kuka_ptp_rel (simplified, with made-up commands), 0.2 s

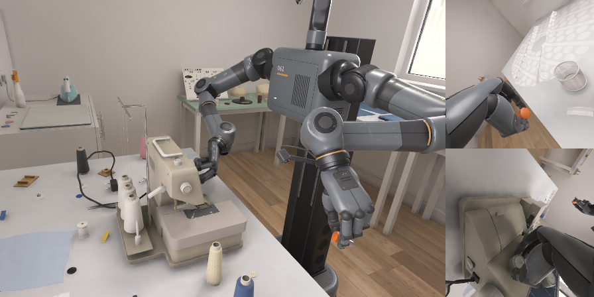R joints 43 50 -88 114 -36 -42 8, 519 6 871, 97 -4 -25, -2 97 -25, 25, tips 14 24 123, 25 65 124, 6 67 124, -13 42 57. L joints -13 82 0 128 40 -105 100, 406 500 951, -17 10 -98, -30 -95 -5, 9, tips 15 -25 124, 24 -57 124, 6 -46 63, -14 -43 56. Torso joints 645. Base. Camera 850 768 1312, -47 -79 -38, -87 49 6

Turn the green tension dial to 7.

R: PTP_REL {A1 -3.96, A2 -0.72, A3 3.33, A4 -2.09, A5 -7.45, A6 2.24, A7 7.55}
R: GRIP(9.9)
R: SET_thumb({thumb_x 1.1, thumb_y 1.0, thumb_z 0.0})
L: PTP_REL {A1 0.02, A2 -0.02, A3 -0.11, A4 0.00, A5 -0.06, A6 0.03, A7 0.05}
L: GRIP(0.0)
